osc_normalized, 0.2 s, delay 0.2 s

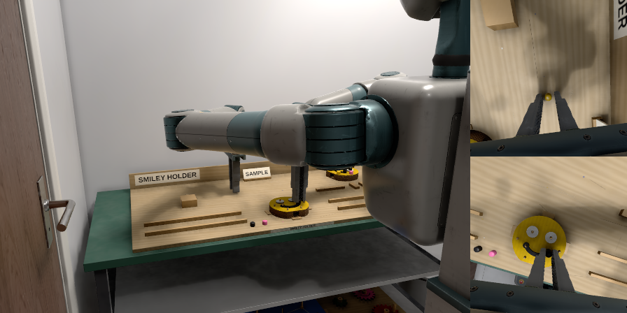R 481 75 879, 0 0 -100, 10 -100 0, 14. L 713 205 850, 0 0 -100, 100 -6 0, 26. Base. Camera -504 631 1334, 91 -32 -28, -34 -94 -1

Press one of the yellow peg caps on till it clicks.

[-0.001, -0.001, -0.047, 0.000, 0.000, 0.000, 0.99, -0.002, -0.001, 0.002, 0.000, 0.000, 0.000, 1.00, 0.000, 0.000, 0.000]
